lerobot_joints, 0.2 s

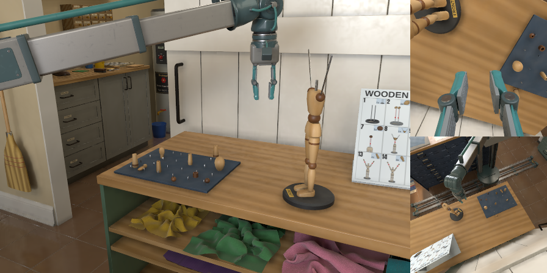R joints 41 101 207 207 2 -98 -66, 709 -567 287, 6 0 -100, -42 91 -3, 27. Torso joints 703. Base. Camera -230 -880 474, 84 45 -30, 46 -89 -2
{"j1.pos": 41.3, "j2.pos": 100.7, "j3.pos": 206.5, "j4.pos": 207.4, "j5.pos": 2.2, "j6.pos": -98.1, "j7.pos": -65.8, "grip.pos": 28, "t1.pos": 703.0, "forward.pos": 0.0, "left.pos": 0.0, "turn_left.pos": 0.0}

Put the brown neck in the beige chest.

{"j1.pos": 39.8, "j2.pos": 98.5, "j3.pos": 177.6, "j4.pos": 178.3, "j5.pos": 6.8, "j6.pos": -93.3, "j7.pos": -62.7, "grip.pos": 28, "t1.pos": 703.0, "forward.pos": 0.0, "left.pos": -0.1, "turn_left.pos": 0.0}
